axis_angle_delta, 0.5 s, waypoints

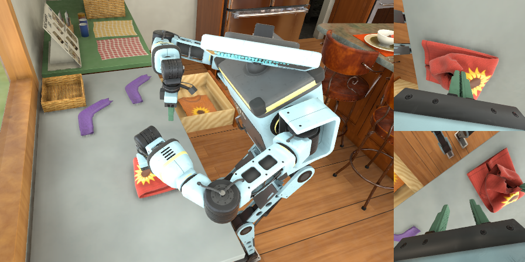R 373 -152 991, 0 -1 -100, 33 94 -1, 48. L 478 50 890, -17 -18 -97, 98 -2 -17, 2. Base. Camera 631 786 1741, -28 -70 -65, -94 33 5

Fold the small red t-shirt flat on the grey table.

right position: -0.1 0.1 -0.1; rotation: -0.20 0.01 -0.98 0.8
left position: -1.8 2.0 1.9; rotation: -0.46 -0.89 0.04 9.3; gripper: 0.0
base: 0.0 0.0 0.0
